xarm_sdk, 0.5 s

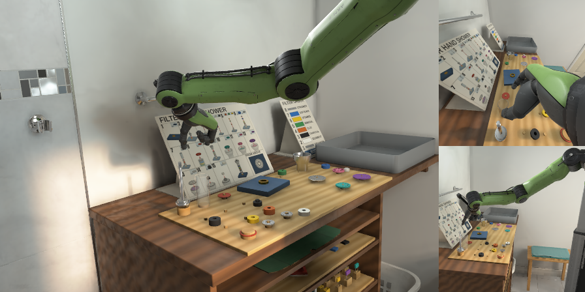R 358 -671 212, 11 -49 -86, -98 -22 0, 37, tips 15 11 124, 15 82 125, 6 44 74, -10 40 66. Base. Camera 577 371 427, -26 -94 -21, -96 28 -6
arm.set_servo_cartesian([357.9, -671.1, 212.3, -180.0, -30.1, -77.3])
arm.set_gripper_position(325)
arm.move_thumb(15.2, 11.3, 124.5)
arm.move_index(14.8, 82.2, 125.1)
arm.move_middle(5.9, 43.8, 74.3)
arm.move_ring(-10.3, 40.5, 66.1)
base.move(0.0, 0.0, 0.0)

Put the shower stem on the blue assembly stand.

arm.set_servo_cartesian([359.3, -670.3, 212.0, -179.8, -30.1, -77.3])
arm.set_gripper_position(322)
arm.move_thumb(15.2, 11.2, 124.5)
arm.move_index(15.6, 82.1, 125.6)
arm.move_middle(6.0, 43.8, 74.4)
arm.move_ring(-10.2, 39.9, 65.5)
base.move(-0.3, 0.0, 3.3)
